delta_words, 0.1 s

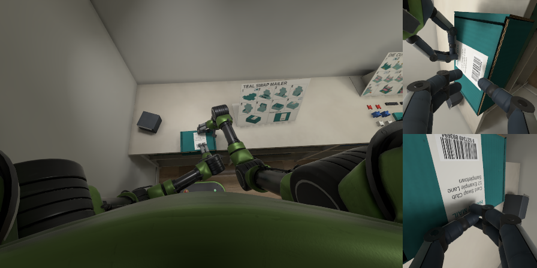R -5 894 392, -68 73 -7, -73 -68 -4, 0, tips 0 4 141, 12 8 147, -12 9 147. L 3 863 269, -27 58 77, 6 81 -58, 24, tips 0 21 145, 12 -20 146, -12 -20 147. Base. Camera 978, 0 92 39, 100 0 0

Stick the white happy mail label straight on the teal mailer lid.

R down 6 near 1 tipaway 0t500495502i500494498m500494498 L right 1 away 2 tipaway 0 close 1t500500500i500500500m500500500 B500500500
